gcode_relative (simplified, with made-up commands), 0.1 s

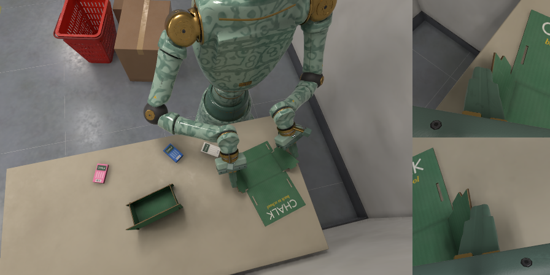R 547 -167 68, 71 0 -71, -2 -100 -1, 0. L 495 117 67, 64 27 -71, 39 -92 0, 0. Base. Camera 668 -327 1010, -34 10 -94, 25 97 1

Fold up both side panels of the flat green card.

T1 G91 G1 X-1.4 Y12.8 Z4.2 A-0.2 B0.1 C3.7 S0.0
T2 G91 G1 X3.3 Y-12.8 Z4.5 A0.2 B0.0 C-4.1 S0.0
